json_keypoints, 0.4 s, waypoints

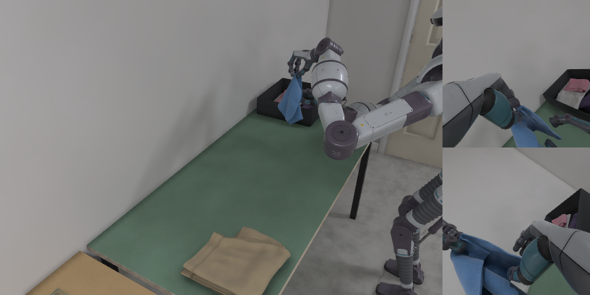R 684 95 1081, 91 41 4, 41 -91 10, 41, tips 21 27 153, 30 89 154, 5 88 155. L 695 143 1222, 35 -13 -93, -87 32 -37, 0, tips 23 -45 154, 29 -66 156, 6 -64 155. Base. Camera 28 1832 1905, 47 -71 -52, -84 -54 -2
{"right": {"points": [574.5, 45.3, 1075.4, 671.1, 122.6, 1077.4, 695.9, 67.6, 1083.6], "thumb": [21.4, 27.4, 153.5], "index": [29.8, 88.6, 154.5], "middle": [5.4, 88.2, 154.9]}, "left": {"points": [653.3, 159.3, 1333.5, 686.5, 146.4, 1218.5, 703.9, 140.0, 1226.0], "thumb": [23.0, -45.0, 153.7], "index": [29.5, -65.7, 155.7], "middle": [5.6, -64.4, 154.5]}, "base": [0.0, 0.0, 0.000]}

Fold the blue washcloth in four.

{"right": {"points": [586.6, 50.9, 1077.8, 683.3, 128.2, 1079.7, 708.1, 73.3, 1085.9], "thumb": [21.6, 27.4, 153.5]}, "left": {"points": [653.3, 159.4, 1333.8, 686.5, 146.5, 1218.8, 703.9, 140.0, 1226.3], "thumb": [26.1, -83.0, 136.1], "index": [28.1, -38.4, 142.4], "middle": [6.8, -52.4, 148.0]}, "base": [0.0, -0.1, 0.000]}
